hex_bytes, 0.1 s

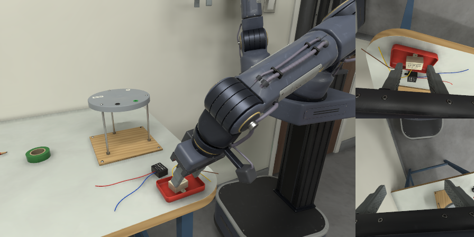R 94 -54 1011, 0 100 0, 29 0 -96, 110. L 16 320 443, -31 87 39, -78 0 -62, 45. Camera 1172, 0 38 92, 100 1 0

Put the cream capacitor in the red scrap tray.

8008008008008008000007FE800754800800800973
